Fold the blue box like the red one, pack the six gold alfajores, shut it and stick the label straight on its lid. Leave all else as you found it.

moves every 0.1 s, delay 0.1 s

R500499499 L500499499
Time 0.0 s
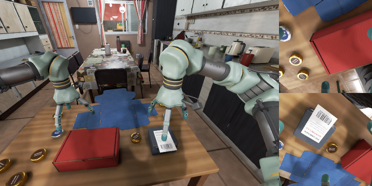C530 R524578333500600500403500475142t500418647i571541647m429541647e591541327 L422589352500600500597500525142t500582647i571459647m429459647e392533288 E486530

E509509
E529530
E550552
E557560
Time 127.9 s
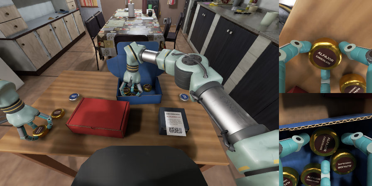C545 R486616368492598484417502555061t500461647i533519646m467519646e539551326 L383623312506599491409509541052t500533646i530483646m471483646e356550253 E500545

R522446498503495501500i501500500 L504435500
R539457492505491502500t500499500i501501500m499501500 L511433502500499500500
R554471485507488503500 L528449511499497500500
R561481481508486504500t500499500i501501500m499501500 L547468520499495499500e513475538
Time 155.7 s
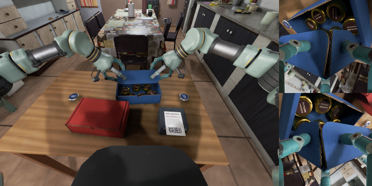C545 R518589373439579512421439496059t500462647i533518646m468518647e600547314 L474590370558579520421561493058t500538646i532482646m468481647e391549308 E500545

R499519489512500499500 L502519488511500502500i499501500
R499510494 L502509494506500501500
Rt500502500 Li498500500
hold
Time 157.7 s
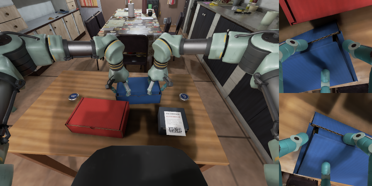C545 R518605365496600506400495504067t500459646i535522647m463522647e580533321 L475604361504600506402505483068t500540646i536479647m462478646e413535318 E500545

R499503499483500490500 L501503499483501508500m502503500
R499502499489500494500i500499500 L501502498489500506500m503503500
Rm501499500 L500501499494500503500
Rm502499500 L500500498m503502500
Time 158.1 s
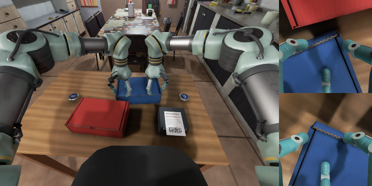C545 R518605364506599488400506503067t500459647i535521647m463520646e566533324 L475605361495599487402493484066t500540646i536479647m463480646e426534321 E500545

Lm503501501
hold
R501497498 L499497499t500499500i498501500m502500500
R505481498500498501500 L495481498500502499500t500500501i499501500m501499500
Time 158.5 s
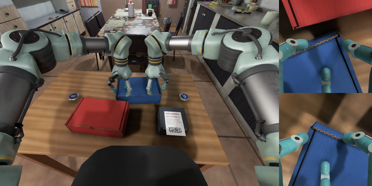C545 R518606364506599487400507503066t500459647i535521647m464520647e565533324 L475605361495599486402493484065t500540646i536479647m465481647e427534322 E500545

R510464497501495502500t500503500i497498500m504499500 L490465496501506498500t500497500i497502500m502500500
R518461493504487507500t500507498i492495498m508496498 L482461491504514495500t500495499i493504498m507504498
R526471488507479511500t500504500i497498500m503499500 L476472485507523493500t500497500i497502500m503502500
R531485486509473515500t500506499i494496499m506496499 L472485483508529491500t500494499i492504498m508504498
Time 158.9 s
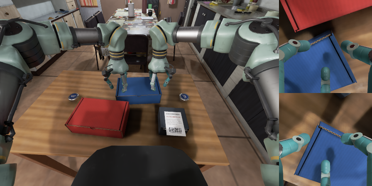C545 R522596363503599490400502494056t500463646i531518646m470518646e570527322 L471596359497599489400496494056t500537646i531482646m469482646e423528319 E500545

R532492487510471516500t500514497i484491495m516491495 L472492484509532490500t500485496i483510494m517510494
R531495487511470515500t500502500i498499500m502499500 L471495484509532491500t500498500i499500500m500500501
R531496486512471514500t500510497i488493496m511493496 L471495484510532492500t500492499i491505498m509505498
R530495485514471513500t500498502i504502503m496502503 L471495483511532493500t500502503i505497504m495497504
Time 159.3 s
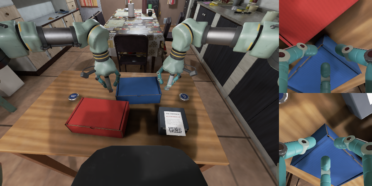C545 R532593359486599500410487459038t500471645i523513644m478513644e592528314 L461593354506600500405506531038t500529645i522487644m478487644e404527312 E500545

R530495485515472512500t500505499i494497499m506497499 L471495482512532494500t500496499i495503499m506504498
R530495486516472512500t500498502i503502503m497502503 L471495482512532494500t500500501i502499502m498499502
R529496487515473511500t500506499i492495498m507496498 L473495484511530494500t500493498i492505497m508505497
R521497491510481508500t500515494i481489491m518489491 L481497489508521496500t500486495i483510492m517510492
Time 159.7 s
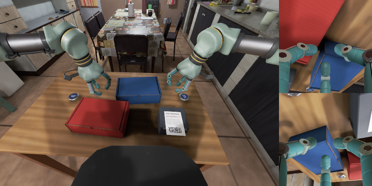C545 R542591355469594510431485429033t500474645i521512645m480512645e612533304 L452592348516598510425505566033t500526645i521488645m480488645e388529301 E500545

R510498495505490504500t500499501i503502501m497502501 L491498494t500499500i498501500m502501500
Re502499498 Lt500506503i508495504m491495504
hold
Lt500505502
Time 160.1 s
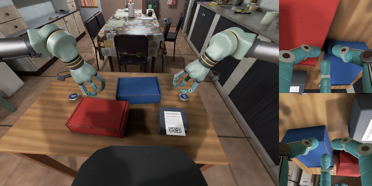C545 R546591354462592512442487420030t500476646i519511645m481511645e619537297 L448591347520597513435503576027t500524646i518489645m482490645e381531296 E500545

Ri502501501m498501501
hold
hold
B499502496
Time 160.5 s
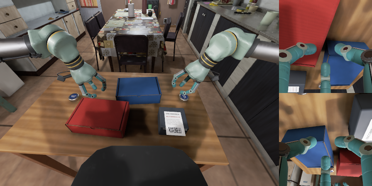C545 R546591354462592512442487420037t500474646i523513647m477513646e619536297 L448591347520597513435503576037t500527647i522487647m477487647e381531296 E500545

B497509485
B495518469
B493527453
B491534441
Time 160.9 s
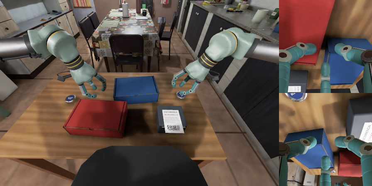C545 R546592353462592512442486420037t500474646i523513647m477513647e618536299 L448591346519597513435503576037t500527647i523487647m477487647e380531293 E500545

B490539433
B490541429
B490541430
B491538435
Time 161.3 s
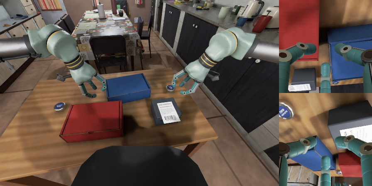C545 R546591354462592512442487420037t500474646i523513647m477513647e619536302 L448591347520597513435503576037t500527647i523487647m477487647e381531294 E500545

B492532445
B493524457
B495515473
hold
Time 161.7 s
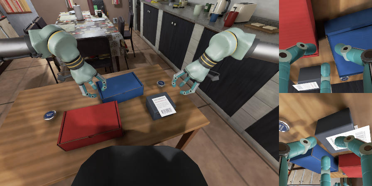C545 R547591354463592512442487420037t500474646i523513647m477513647e620536299 L449592347520597513435503576037t500527647i523487647m477487647e382531295 E500545

hold
hold
hold
hold
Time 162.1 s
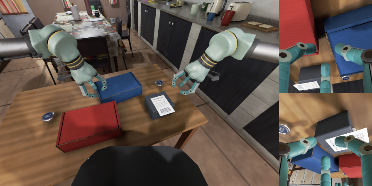C545 R546592354462592512442486420037t500474646i523513647m477513647e619536297 L448592347520597513435503576037t500527647i523487647m477487647e381531296 E500545

R498498496502498500500 L498499500502503500500t500499500i500501500m501500500
R495501484513487504500 L498500510509516500500t500497499i497502499m504502499
R493504471524475508500i499499500m501499500 L497501522518531499500t500492497i490506496m510506496
R491506461533465511500t500504499i494497498m505497498 L497501530524542499500t500497499i497502499m503502499
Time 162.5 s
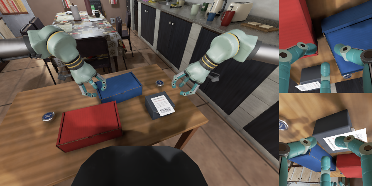C545 R545592351459590516449492414037t500474646i523513647m477513647e621537296 L448592349521596516443499582033t500525646i521488646m479488646e381531295 E500545

R490505457537462511500t500502500i498499500m502499500 L496501532527545499500t500491497i489506495m511506495
R488505457539463509500t500505499i494496498m506497498 L495501533529545501500t500501502i501499502m498499502
R488506458541466508500t500500501i501500501m500500501 L495502533531545503500t500497499i495503499m505503499
R487507458543470506500t500503499i496498499m503498499 L494502534533543506500t500488495i485509492m515509492
